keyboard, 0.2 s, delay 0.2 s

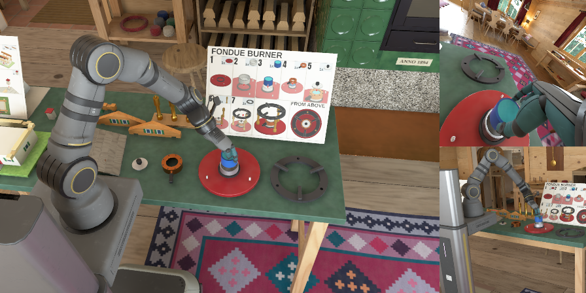R 4 845 735, 20 97 15, 60 0 -80, 31, tips 12 10 104, 12 69 105, 5 38 53. Base. Camera 936, -2 74 67, 100 3 0

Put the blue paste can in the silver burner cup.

> d1 f1 w1 x15
